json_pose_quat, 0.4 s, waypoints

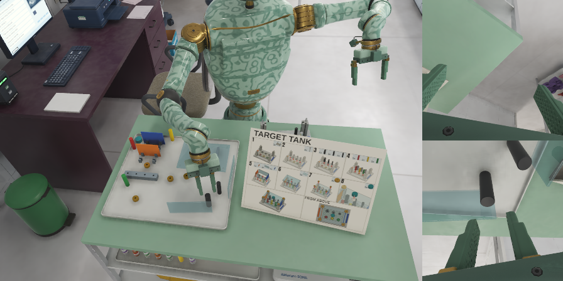R 682 -330 109, 39 1 -92, -2 100 0, 35. L 428 378 231, 38 0 -92, 0 100 0, 110. Base. Camera 1342 -380 1056, -68 9 -73, 21 97 -8
{"right": {"position": [0.682, -0.330, 0.109], "rotation": [0.201, -0.007, 0.980, 0.003], "gripper": 0.035}, "left": {"position": [0.428, 0.378, 0.231], "rotation": [0.196, -0.002, 0.981, -0.002], "gripper": 0.110}, "base": [0.000, 0.000, 0.000]}

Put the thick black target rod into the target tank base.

{"right": {"position": [0.677, -0.333, 0.064], "rotation": [0.194, -0.008, 0.981, 0.002]}}
